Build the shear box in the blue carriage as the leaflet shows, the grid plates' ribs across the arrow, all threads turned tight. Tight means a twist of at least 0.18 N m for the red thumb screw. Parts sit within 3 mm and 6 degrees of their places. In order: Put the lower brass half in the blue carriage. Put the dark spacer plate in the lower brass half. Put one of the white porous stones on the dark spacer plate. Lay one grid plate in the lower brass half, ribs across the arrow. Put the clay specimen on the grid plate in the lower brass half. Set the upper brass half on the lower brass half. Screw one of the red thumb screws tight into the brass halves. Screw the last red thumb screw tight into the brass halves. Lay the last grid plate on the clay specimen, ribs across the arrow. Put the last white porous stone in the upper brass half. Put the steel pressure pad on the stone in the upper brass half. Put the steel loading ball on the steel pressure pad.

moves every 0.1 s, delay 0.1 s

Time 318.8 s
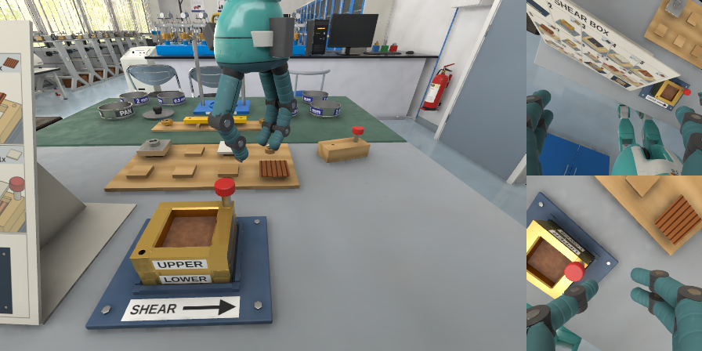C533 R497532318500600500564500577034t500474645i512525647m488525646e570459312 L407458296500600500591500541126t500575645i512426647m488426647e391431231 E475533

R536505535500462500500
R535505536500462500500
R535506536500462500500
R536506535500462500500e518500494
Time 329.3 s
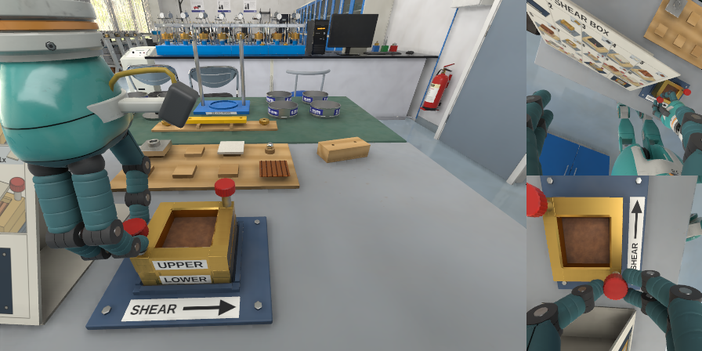C533 R464540288500600500496500400017t500482645i512517646m488516645e536476310 L408458296500600500591500541126t500575645i512426647m488426647e391431231 E475533

R501500499500556500500
R501500499500556500500
R501500499500556500500e501504500
R501500499500555500500
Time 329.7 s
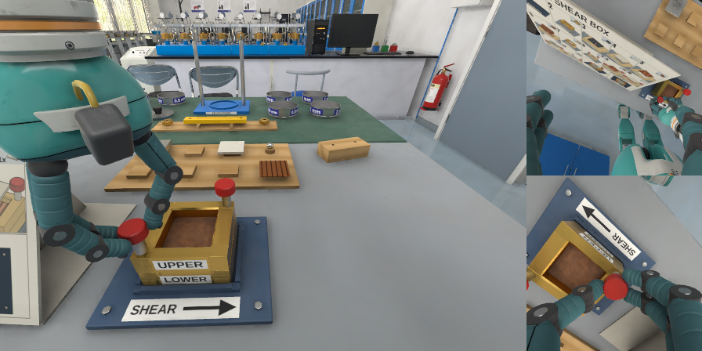C533 R465540288500600500417500445017t500482645i512516646m488516646e536479309 L407458296500600500591500541126t500575645i512426647m488426647e391431231 E475533

R501500498501555500500
R500500498501556500500
R500500499500555501500
R500500499500556501500
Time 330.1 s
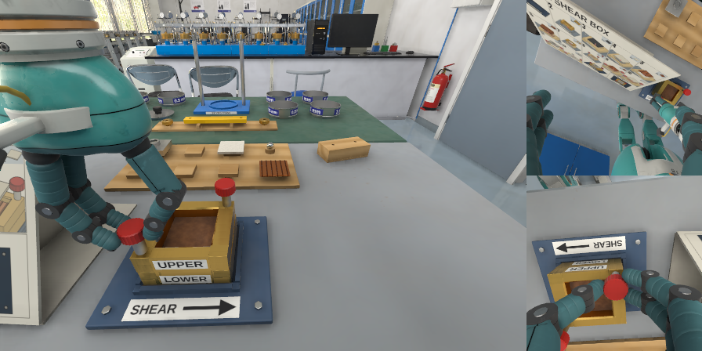C533 R465540288500600500403500523017t500482645i512516646m488516646e537482309 L408458296500600500591500541126t500575645i512426647m488426647e391431231 E475533

R500500498500556500500t500507498i500493498m500496499
R499500498500555500500m500495499e499506498
R499500499500555501500t500508497i500492497m500494498
R499500499500556501500
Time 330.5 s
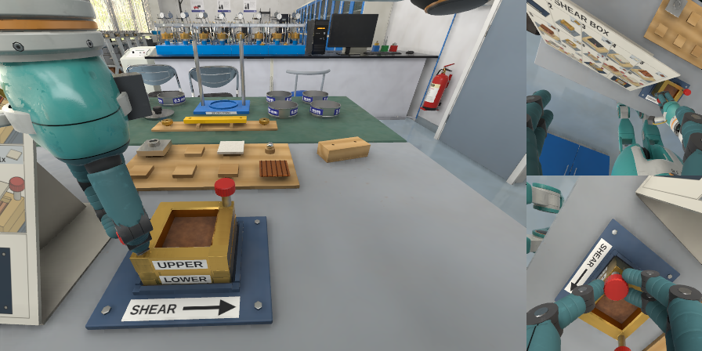C533 R465540288500600500443500582017t500482645i512516646m488517646e536485308 L408458296500600500591500541126t500575645i512426647m488426647e391431231 E475533

R499500499500556500500
R499500499500556500500
R499500499501555500500
R499500499500555500500
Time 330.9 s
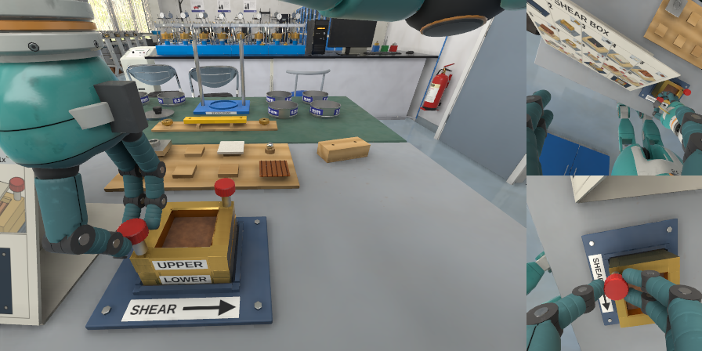C533 R464541288500600500532500595017t500483645i512516646m488517646e536491306 L407458296500600500591500541126t500575645i512426647m488426647e391431231 E475533

R499500500500552501500t500505499i500493498m500495499e499508497
R499500500500533500500t500502499i500498499m500498499
R500500499500512500500t500499500i500501500m500501500
Rt500498500i500502500m500502500
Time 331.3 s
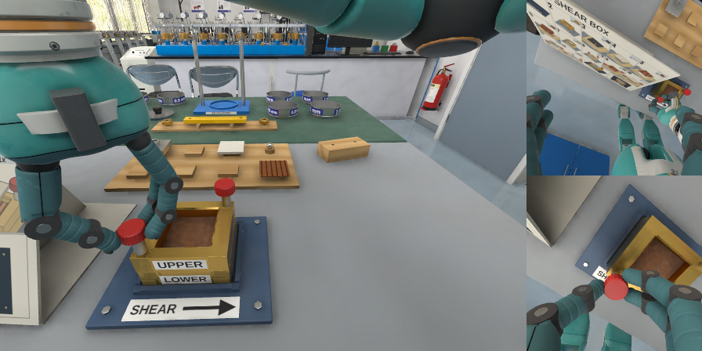C533 R464540288500600500579500561017t500482645i512517646m488517646e536493305 L408458296500600500591500541126t500575645i512426647m488426647e391431231 E475533

Rt500497500i500503500m500503500
hold
hold
hold
R500500500500496500500
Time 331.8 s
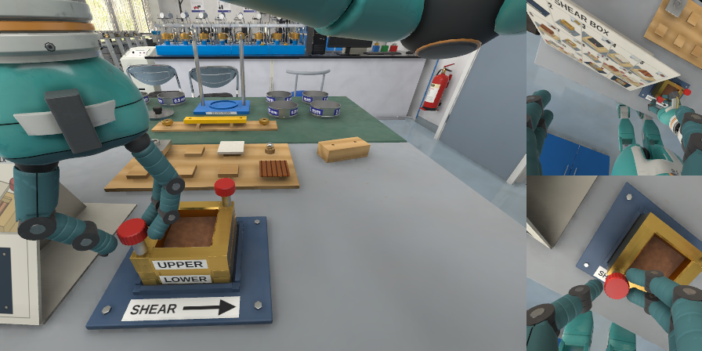C533 R464541288500600500580500560024t500479645i512520647m488520646e536493305 L408458296500600500591500541126t500575645i512426647m488426647e391431231 E475533

R500500500500477500500t500499500i500501500
R500499500500457500500
R501500500500447500500
R501500500500445500500t500499500m500501500
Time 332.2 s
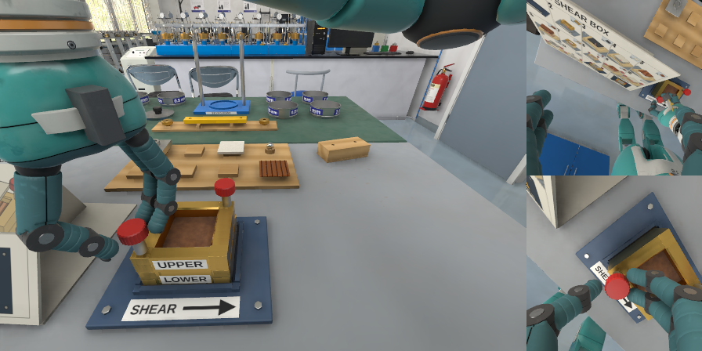C533 R464540287500600500547500588025t500478645i512521647m488521646e536491306 L408458296500600500591500541126t500575645i512426647m488426647e391431231 E475533

R501500500500445499500
R501500500500445499500e501487504
R501500501500444500500
R501500501499444500500
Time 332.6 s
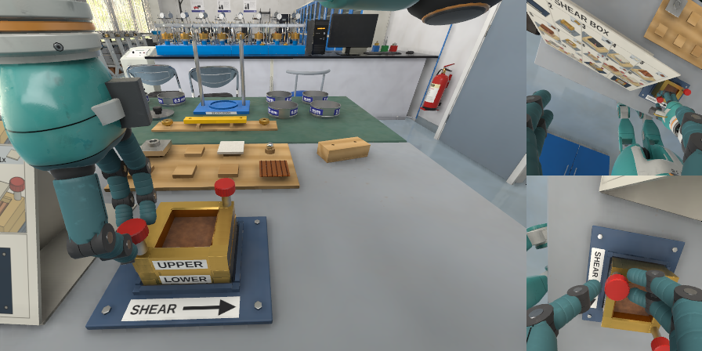C533 R465540287500600500458500591027t500478645i512521647m488521646e536486308 L408458296500600500591500541126t500575645i512426647m488426647e391431231 E475533

R501500501499445499500
R500500501500445499500
R500500501500444500500
R500500501500444500500
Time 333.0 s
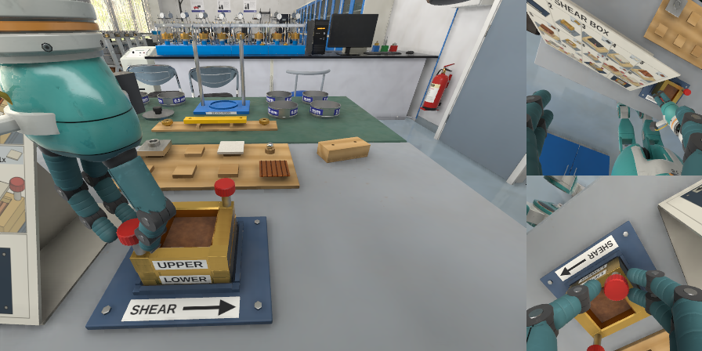C533 R465541288500600500405500530027t500478645i512521647m488521646e537482309 L407458296500600500591500541126t500575645i512426647m488426647e391431231 E475533

R500500501500445500500e500490502
R500500501499445499500
R500499501499444499500
R500500501500444500500
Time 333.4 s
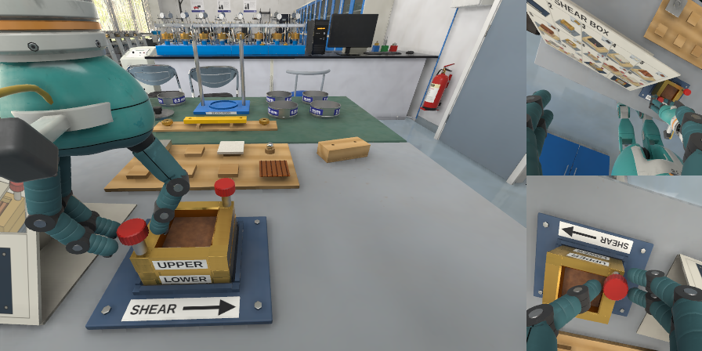C533 R465540288500600500409500459027t500478645i512521647m488521646e536479309 L408458296500600500591500541126t500575645i512426647m488426647e391431231 E475533

R500500500500445500500
R499500500500445500500
R498500500500445500500
R499500500500444499500e498491500
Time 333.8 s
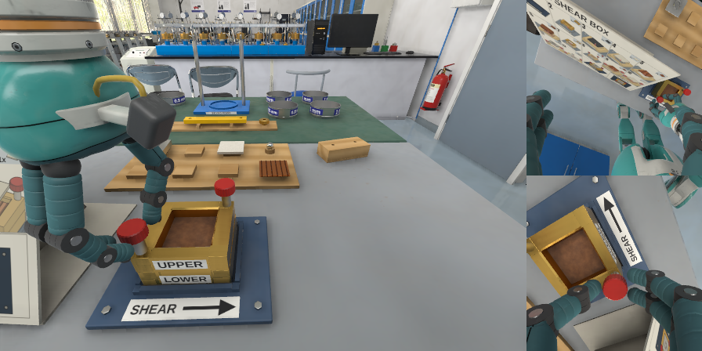C533 R465540288500600500468500405027t500478645i512521647m488521646e536477309 L408458296500600500591500541126t500575645i512426647m488426647e391431231 E475533

R499500500500445499500
R499500500500445500500
R499501499499444500500
R500500500500444499500
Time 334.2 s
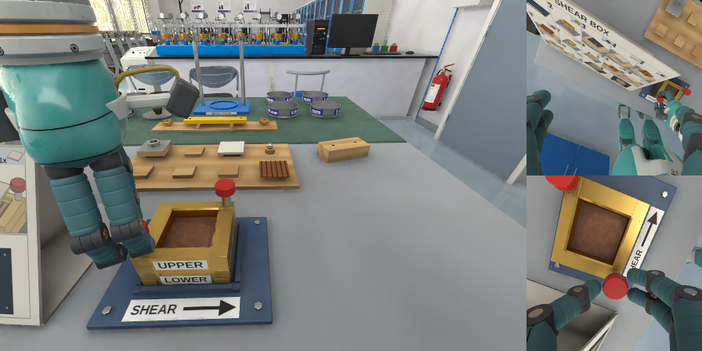C533 R464541288500600500548500412027t500478645i512521647m488521646e536475309 L407459296500600500591500541126t500575645i512426647m488426647e391431231 E475533

R500499500500445499500
R499500499500444500500t500504500i500496500m500497500
R499500499500444500500i500495500m500496500e499493501
R500500499500449500500t500504500i500495500
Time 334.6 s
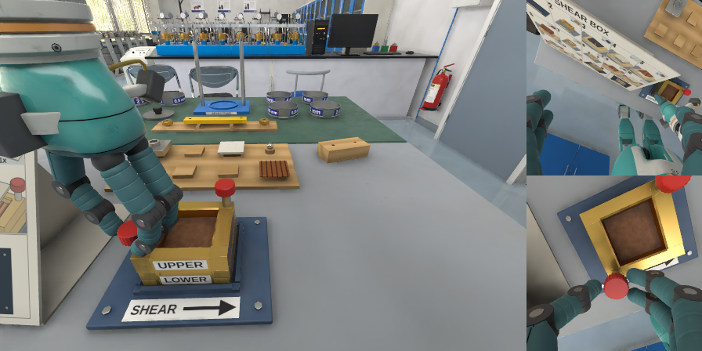C533 R464541288500600500597500477024t500479645i512520647m488520646e535473309 L408458296500600500591500541126t500575645i512426647m488426647e391431231 E475533

R500499499500468500500t500504500i500499500m500496500
R500500500500488500500m500496500
R500500500t500502499i500497499m500499500
Rt500505498i500493498m500497499
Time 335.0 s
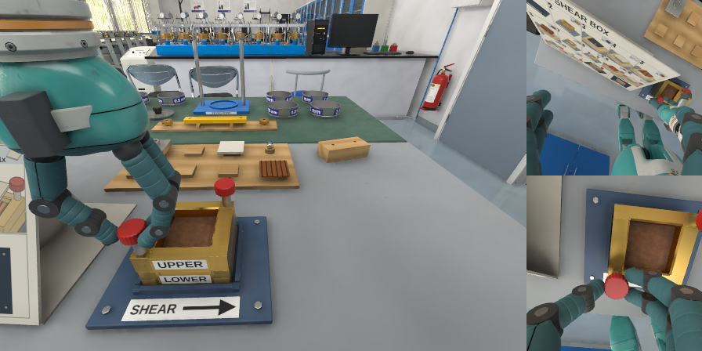C533 R464540288500600500599500516019t500482646i512519647m488517647e535471310 L408458296500600500591500541126t500575645i512426647m488426647e391431231 E475533

R500500500499504500500t500506498i500492498
R500500500500523500500m500495498
R500500501500544500500t500507498
R500500501500553500500
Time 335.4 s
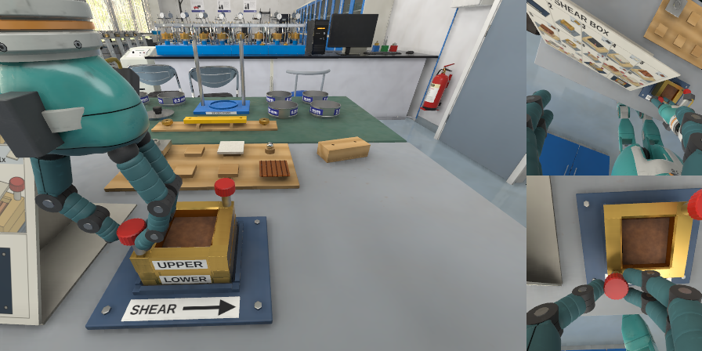C533 R464540288500600500600500492017t500482645i512517647m488517646e535472310 L408458296500600500591500541126t500575645i512426647m488426647e391431231 E475533

R500500501500555500500
R501500500500555500500e501502500
R501500500501556500500t500507497i500493498
R501500500501556500500t500508497
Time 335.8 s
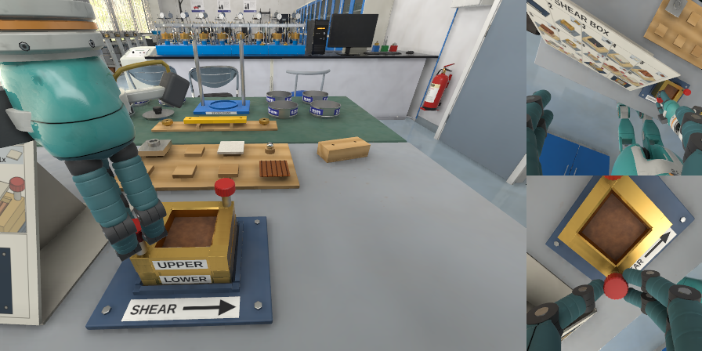C533 R464540288500600500562500422017t500482645i512517647m488517646e535474310 L408458296500600500591500541126t500575645i512426647m488426647e391431231 E475533

R501500500500555501500
R501500500500555501500m500495499
R501500500500556500500
R501500499500556500500t500509497
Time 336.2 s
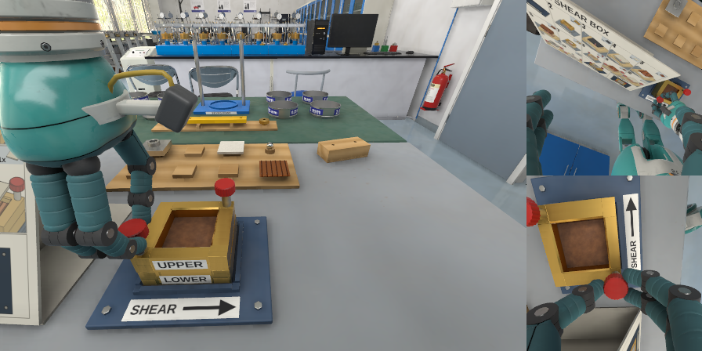C533 R464541288500600500485500401017t500482645i512517647m488516646e536476309 L408458296500600500591500541126t500575645i512426647m488426647e391431231 E475533

R501500499500556500500m500495498e501503500
R501500499500555500500
R501500498500555500500t500510496i500493497
R501500498501555500500m500494498
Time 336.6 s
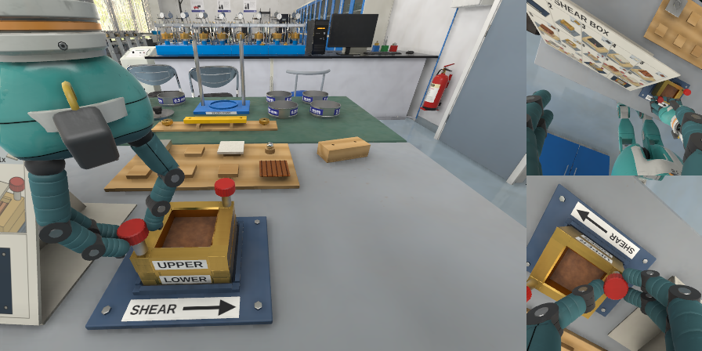C533 R465541288500600500417500444017t500482645i512517647m488516646e536478309 L408458296500600500591500541126t500575645i512426647m488426647e391431231 E475533

R500500498501556500500
R500500498500556501500
R500500498500555501500
R499500498500555501500
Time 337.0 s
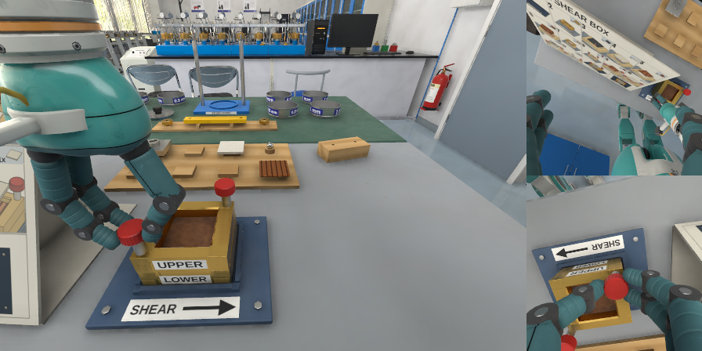C533 R465541288500600500403500524017t500483645i512517646m488517646e537482309 L408458296500600500591500541126t500575645i512426647m488426647e391431231 E475533

R499500498500555500500e499506498
R499500498500556500500
R498500498500556500500
R498500499500555501500
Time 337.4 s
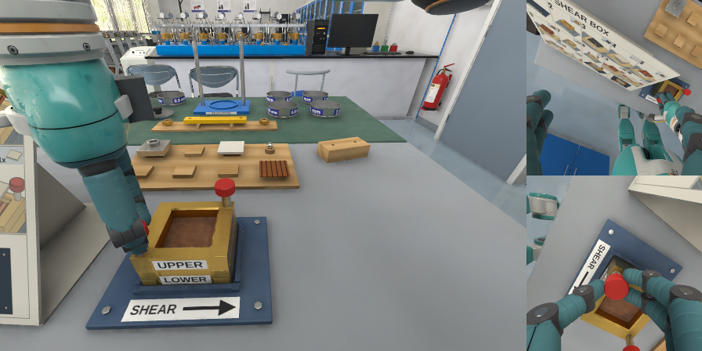C533 R465541288500600500452500588017t500483645i512517646m488517646e536485308 L408458296500600500591500541126t500575645i512426647m488426647e391431231 E475533

R498500499501555501500
R498500499501556500500
R498500500500556500500e498508497
R499500500500556501500
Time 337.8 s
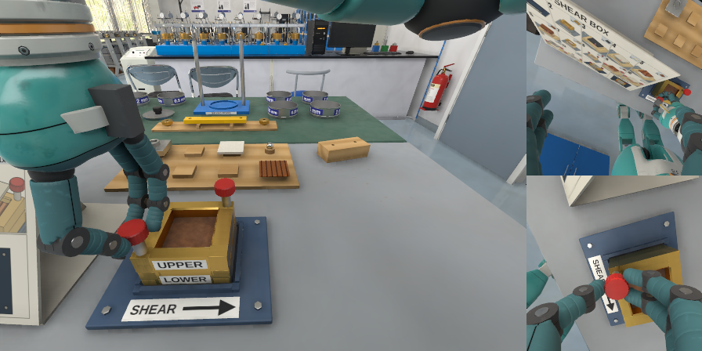C533 R464541288500600500542500591017t500483645i512517646m488517646e536490306 L408458296500600500591500541126t500575645i512426647m488426647e391431231 E475533

R499500500500551501500t500506498i500494499m500495499
R499500500500532500500t500502499i500498499m500498499
R499500500500512500500t500499500i500501500m500501500
Rt500498500i500502500m500502500
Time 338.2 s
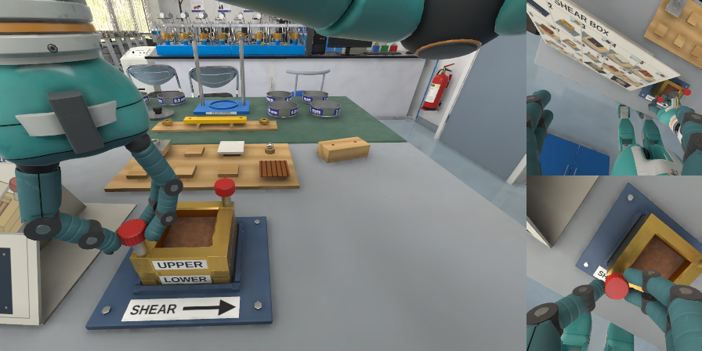C533 R464541288500600500580500561018t500483645i512518647m488517646e536493305 L408458296500600500591500541126t500575645i512426647m488426647e391431231 E475533

Rt500497500i500503500m500503500
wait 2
Rt500499500
R500500500500496500500t500498500m500501500
R501500500500477500500
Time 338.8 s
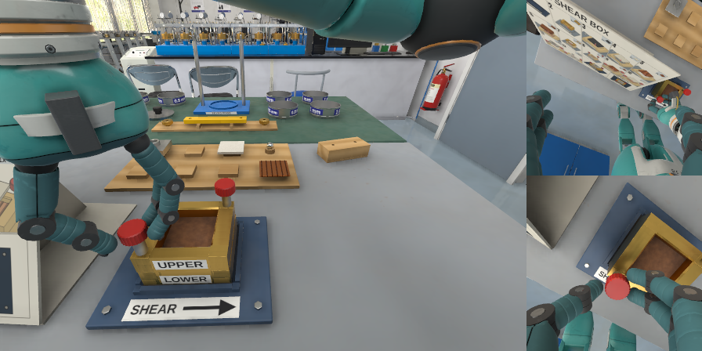C533 R464541288500600500580500560024t500480645i512521647m488521646e536493305 L408458296500600500591500541126t500575645i512426647m488426647e391431231 E475533

R501500500500457500500
R501500500500447499500
R501500500500445499500e500486504
R501500500500445500500
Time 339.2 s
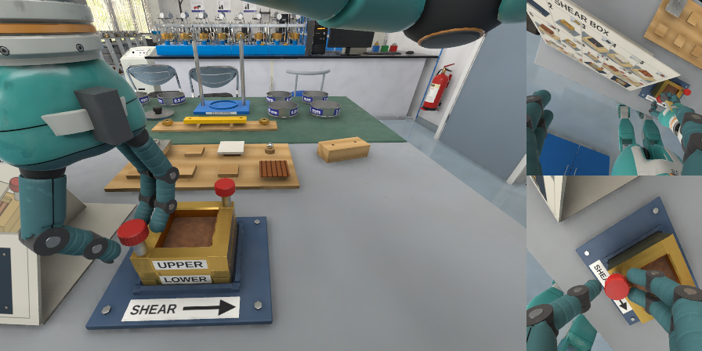C533 R464541287500600500528500596026t500478645i512521647m488521646e536489307 L408458296500600500591500541126t500575645i512426647m488426647e391431231 E475533

R501500500500444500500
R501501500499444500500
R501500500499444499500
R501500501500445499500
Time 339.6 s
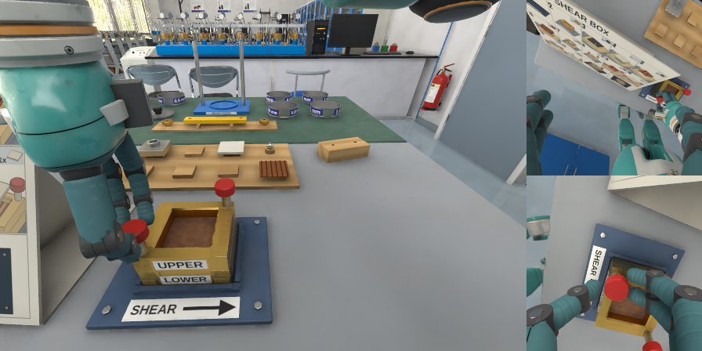C533 R465541287500600500448500585026t500478645i512521647m488521646e536485308 L407459296500600500591500541126t500575645i512426647m488426647e391432231 E475533

R500500501500445500500e500489503
R500500501499445500500
R500499501500445500500
R500500501500445500500
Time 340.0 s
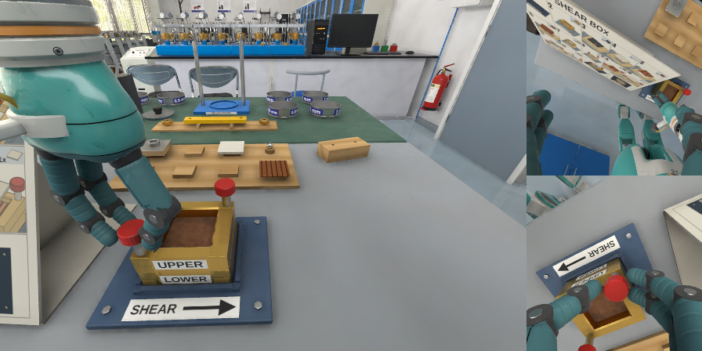C533 R465541288500600500405500530026t500478645i512521647m488521646e536482309 L408458296500600500591500541126t500575645i512426647m488426647e391431231 E475533

R500500501500444499500
R500500501500445499500
R500500501500445500500
R500500501499444500500e500491501
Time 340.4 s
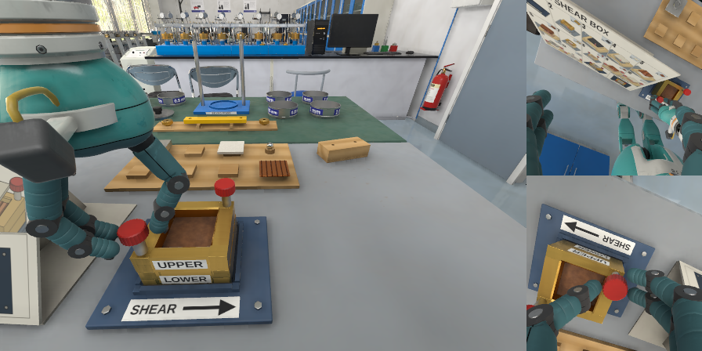C533 R465541288500600500419500442026t500478645i512521647m488521646e536479309 L408458296500600500591500541126t500575645i512426647m488426647e391431231 E475533

R499500501500444499500
R498500500500445500500
R499501499499444500500
R499500500500445499500
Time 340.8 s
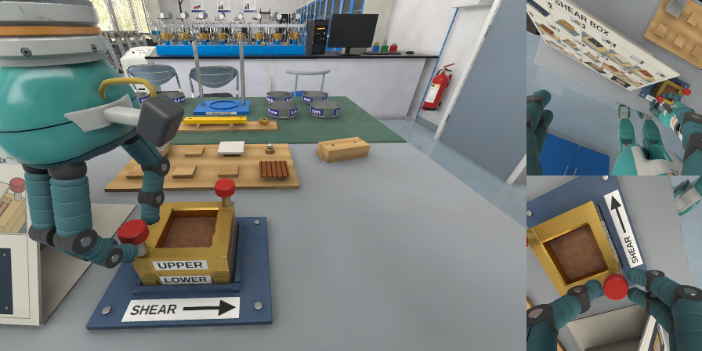C533 R464541288500600500489500401026t500478645i512521647m488521646e536476309 L407459296500600500591500541126t500575645i512426647m488426647e391432231 E475533

R499499500500445499500
R499499499500444500500
R500500499500444500500e499493501
R500500499500444500500
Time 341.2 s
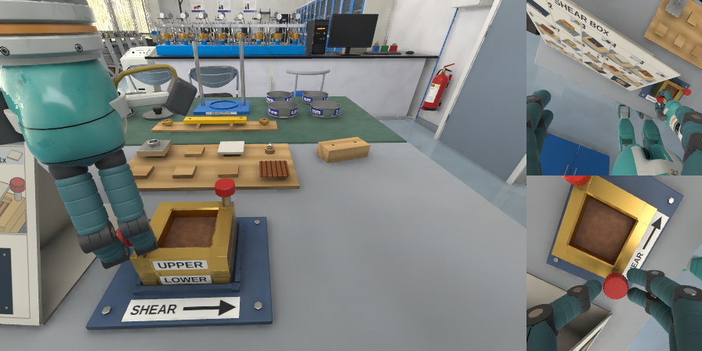C533 R464541288500600500557500418026t500478645i512521647m488521646e535475309 L408458296500600500591500541126t500575645i512426647m488426647e391431231 E475533

R499500499499445500500t500503500i500496500m500496500
R499500500500445500500t500504500i500495500m500495500
R500500499500448499500i500495500
R500500499500467499500t500504501i500500499m500495500
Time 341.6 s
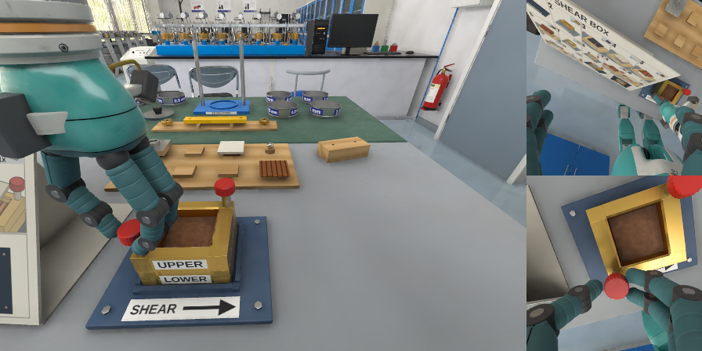C533 R464541288500600500600500496021t500481645i512519647m488518647e535472310 L408458296500600500591500541126t500575645i512426647m488426647e391431231 E475533

R500500500500488500500t500499500i500498499m500499500
Rt500503499i500495499m500497499
Rt500505497i500493498m500496498
R500500500500504500500
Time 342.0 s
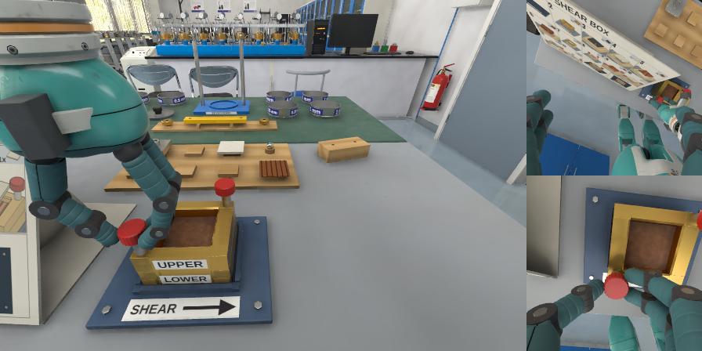C533 R464541288500600500599500516019t500481645i512518647m488517647e535472310 L408458296500600500591500541126t500575645i512426647m488426647e391431231 E475533

R499500500500523500500t500506498i500494498m500495498
R499500501500544500500m500496499e500500500
R500500501500554501500m500495499
R500500501500555501500t500506498
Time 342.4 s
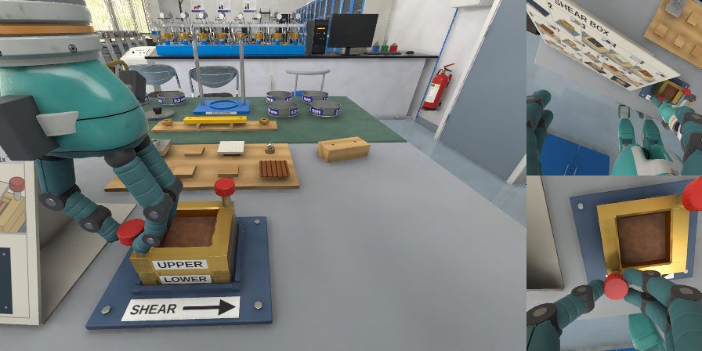C533 R464541288500600500598500483017t500482645i512517646m488516646e535472310 L408458296500600500591500541126t500575645i512426647m488426647e391431231 E475533

R501500501500556500500
R501500501500556500500t500507498i500494499
R501500500501556500500m500495498
R501500500501555500500
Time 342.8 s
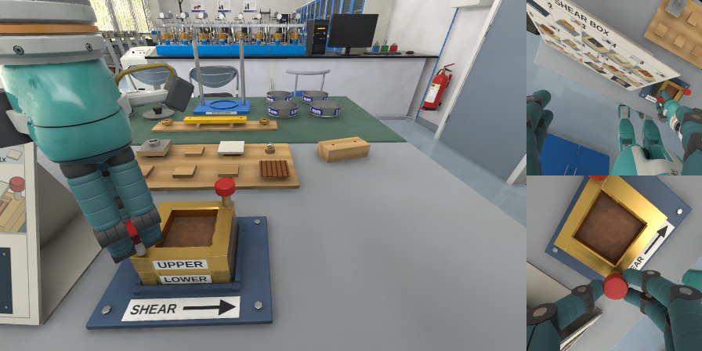C533 R464541288500600500545500410017t500482645i512517646m488516646e536475310 L408458296500600500591500541126t500575645i512426647m488426647e391431231 E475533

R501500500500555500500t500508497i500494498e501502500
R501500500500556501500
R502500500500555500500m500495498
R502500499500555500500
